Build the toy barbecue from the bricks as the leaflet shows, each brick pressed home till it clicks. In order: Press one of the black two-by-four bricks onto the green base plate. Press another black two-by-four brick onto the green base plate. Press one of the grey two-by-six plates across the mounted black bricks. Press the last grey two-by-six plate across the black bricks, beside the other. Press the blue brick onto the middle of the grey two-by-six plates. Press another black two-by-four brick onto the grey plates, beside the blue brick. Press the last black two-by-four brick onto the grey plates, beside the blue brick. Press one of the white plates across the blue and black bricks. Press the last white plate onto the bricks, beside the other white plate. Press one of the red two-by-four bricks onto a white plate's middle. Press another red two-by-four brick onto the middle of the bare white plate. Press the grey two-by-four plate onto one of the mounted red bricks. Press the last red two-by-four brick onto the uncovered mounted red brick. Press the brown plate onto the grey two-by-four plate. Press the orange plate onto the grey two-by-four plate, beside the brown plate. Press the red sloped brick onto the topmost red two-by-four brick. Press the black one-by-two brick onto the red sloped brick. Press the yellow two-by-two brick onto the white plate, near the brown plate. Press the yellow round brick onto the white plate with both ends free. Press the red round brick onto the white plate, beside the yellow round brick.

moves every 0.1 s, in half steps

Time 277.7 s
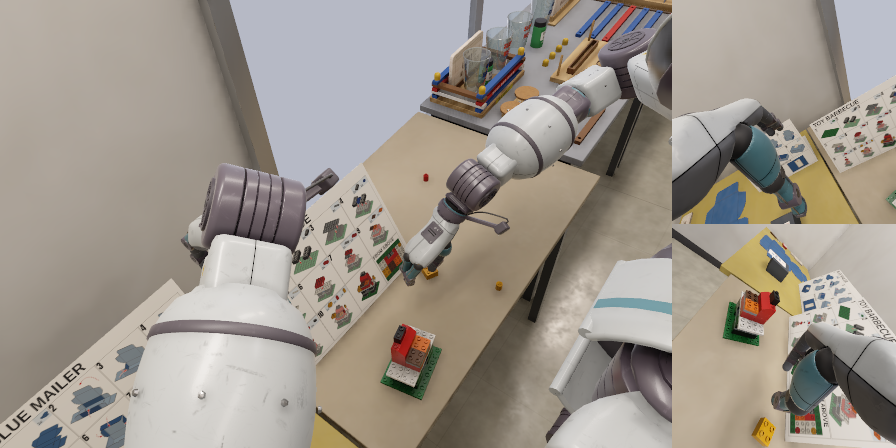C548 R519739425488598515415497448025t521526653i522590655m509554593e642660490 L449638352500600500577500436119t522514652i530370654m506370654e465618225

R535554586512528507500
R526538566510522505500
R516522539506514502500
R507512518
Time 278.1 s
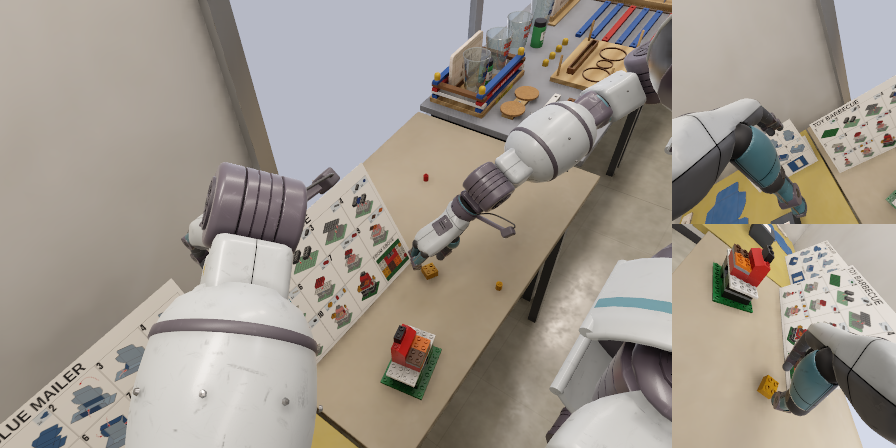C548 R525748439488597522408497462025t521526653i522590655m509554593e653662487 L450637352500600500577500436119t522514652i530370654m506370654e465618225

R502506506502502500500
hold
R500500500
hold
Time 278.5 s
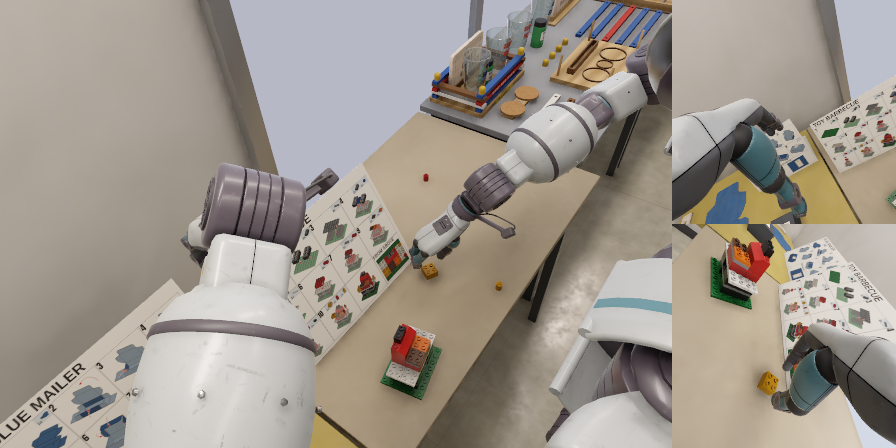C548 R526748440488597523407497463025t521526653i522590655m509554593e654663487 L449638352500600500577500436119t522514652i530370654m506370654e465618225

hold
hold
R500508500
R500516498500502500500e494504500
R498524498
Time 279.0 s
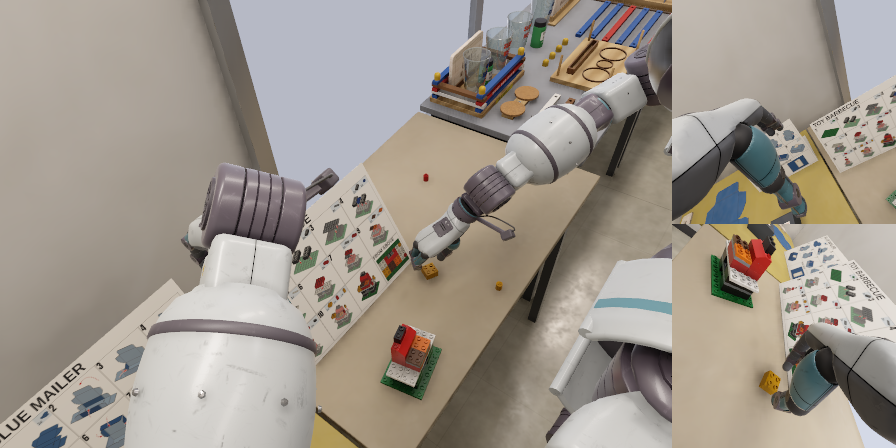C548 R526750440489597523407498464025t521526653i522590655m509554593e653663487 L449638352500600500577500436119t522514652i530370654m506370654e465618225

R496522498500504500500
R498522498
R498520498t501503500i500499500
R500516500t500506500i500496500
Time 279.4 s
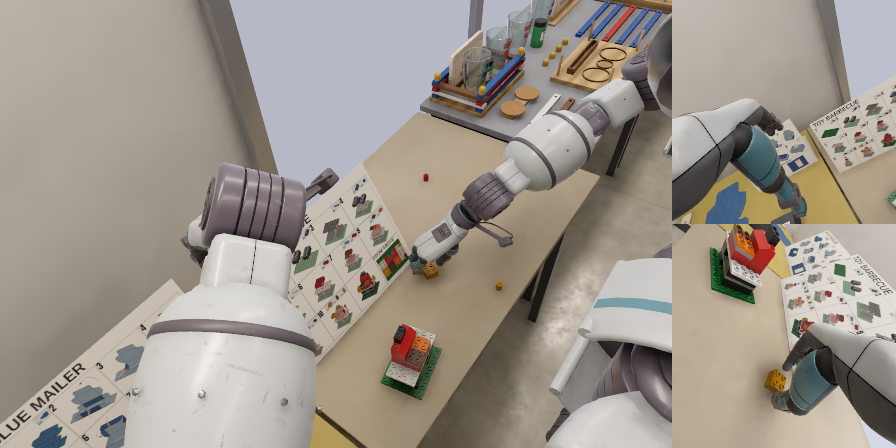C548 R525755440489597523406498465024t521528653i522590655m509554593e652666486 L449638352500600500577500436119t522514652i530370654m506370654e465618225

R500512500
Rt500505500i500496500
Rt500505500i500496500
Rt500505500i500496500
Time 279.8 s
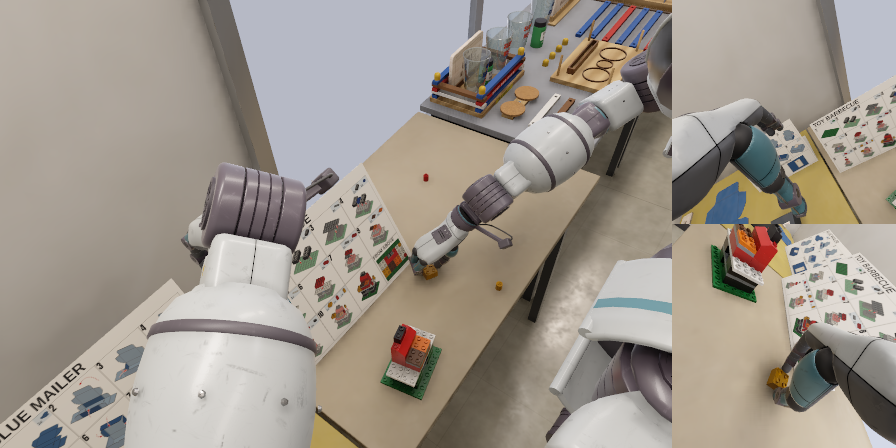C548 R525756440489597523406498465016t521534653i522585655m509554593e652667486 L449638352500600500577500436119t522514652i530370654m506370654e465618225

Rt500504500i501496500
Rt500503499
Rt501509497i501490498m500500497
Rt501516495i502484496m500499496
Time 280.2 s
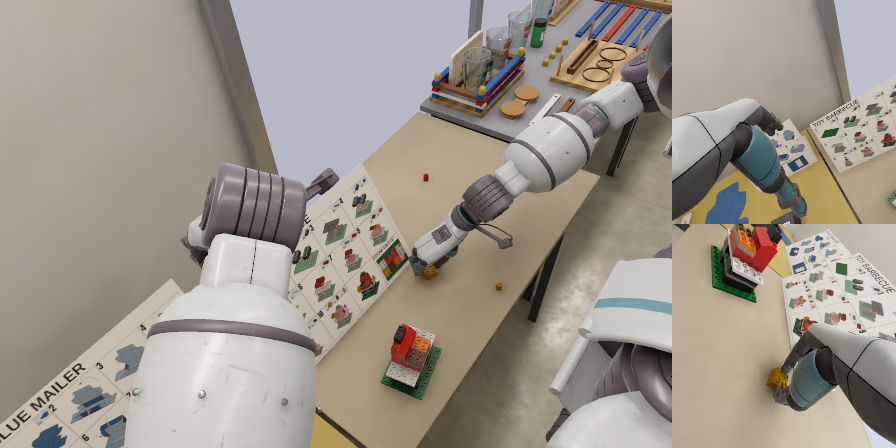C548 R525756440489597523406498465012t522536653i523583655m509554592e652667486 L449638352500600500577500436119t522514652i530370654m506370654e465618225

R500500498t502518495i503482495
R498496496500502500500t502518495i503481495m500500496
R497486486500506500500m500500496
R492472473500510500500t502518495i502482495m500500496
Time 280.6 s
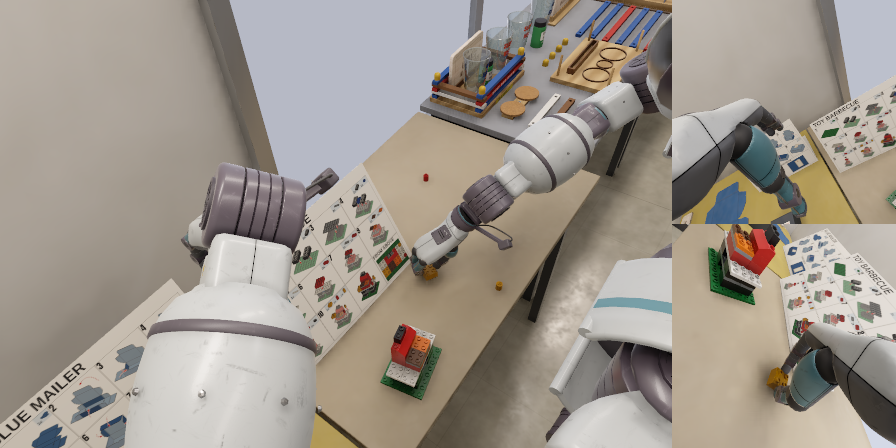C548 R525754438489597523406498467011t521536653i523582655m509554586e652667486 L449638352500600500577500436119t522514652i530370654m506370654e465618225

R487454453500514500500m500500496
R482434435500520500500
R477416418502526500500m500500496e438536492
R473404408502532500500e411544489
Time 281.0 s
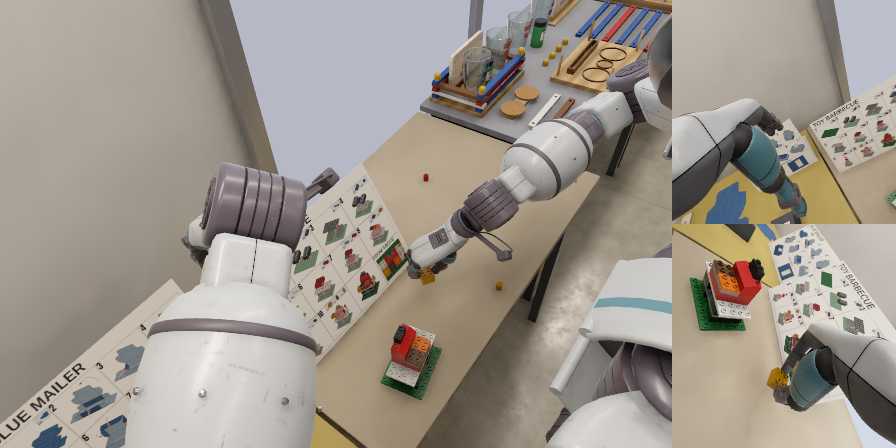C548 R521740425493597524402497482011t521536653i523582655m509554582e645672484 L450637352500600500577500436119t522514652i530370654m506370654e465618225

R470400400502534498500m500501497e385552485
R472402398500534498500e363556474
R470410400500532498500
R472422400502532498500m500501498
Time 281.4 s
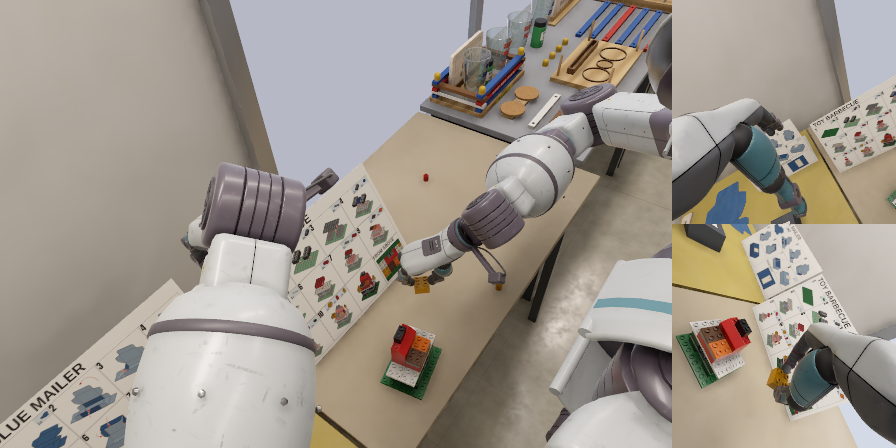C548 R516721405499597524400498505012t521536653i523582655m509555580e621683480 L449638352500600500577500436119t522514652i530370654m506370654e465618225

R472444398502534498500
R472464398502534498500e341560412
R475482412502528498500e369546416
R482492439502520500500
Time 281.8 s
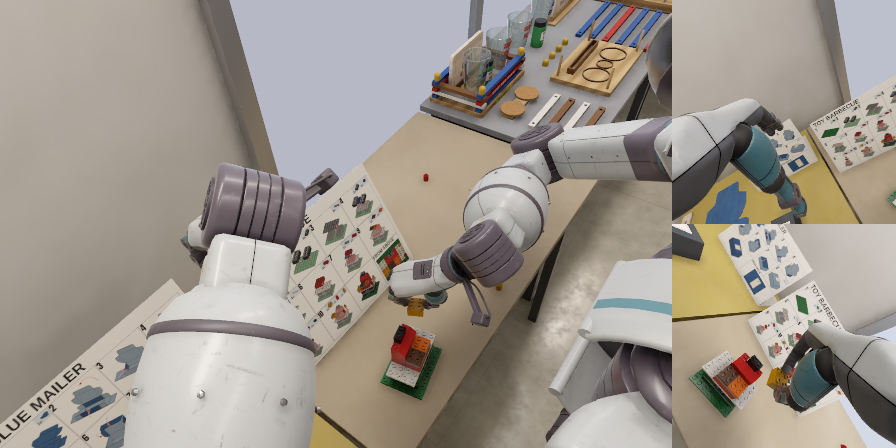C548 R511715387505597524403498526012t521536653i523582655m509556578e592694464 L449638352500600500577500436119t522514652i530370654m506370654e465618225

R488498461502512500500
R492500469502510500500e451496477
R492498469500508500500e426442506
R492500471500510500500e408398527
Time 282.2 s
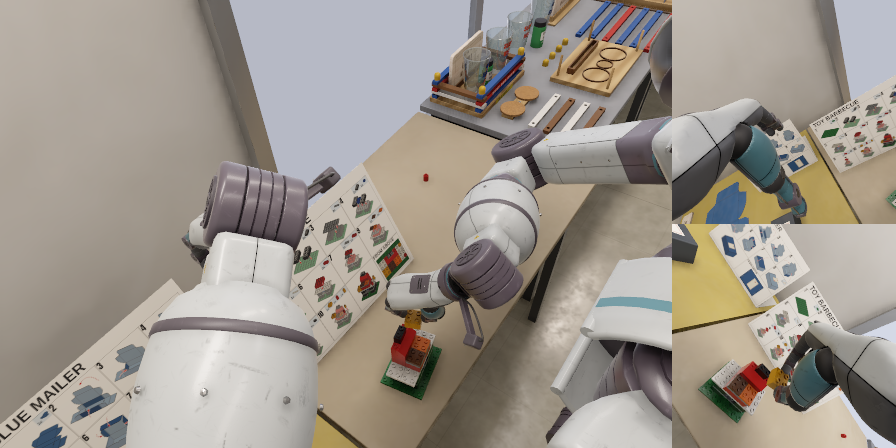C548 R510714380506597524405497532012t521536653i523582655m509556578e580693459 L450637352500600500577500436119t522514652i530370654m506370654e465618225

R490502473500510498500e406386524
R488500465500512498500e396380504
R485498453498516498500e379372481
R485500445500520498500e378378461
